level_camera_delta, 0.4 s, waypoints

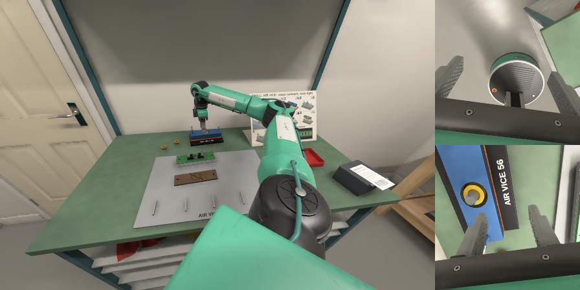R -80 399 711, 1 100 0, 22 0 -98, 53. L -633 183 59, 0 100 0, 53 0 85, 110. Base. Head -58 36. Camera 509, 0 59 81, 100 0 0

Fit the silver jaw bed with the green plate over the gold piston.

R484500407499501500513 L500500500500500500500 B500500500
